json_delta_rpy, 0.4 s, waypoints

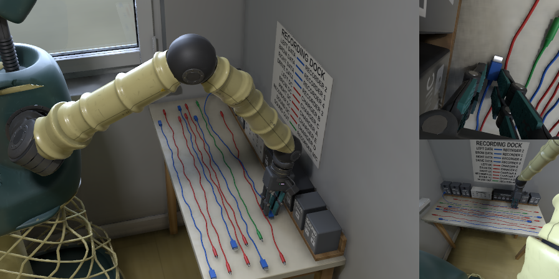R 710 -399 781, -17 2 -99, -98 13 17, 20. Base. Camera 77 -1419 1904, 31 75 -59, 92 -38 0

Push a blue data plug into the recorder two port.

{"arm": {"position": {"x": 6.7, "y": -0.8, "z": -5.0}, "rotation": {"roll": -0.8, "pitch": -6.9, "yaw": -0.4}, "grip": 0.17}, "base": {"forward": 0.2, "left": 0.0, "turn_left": 0.0}}
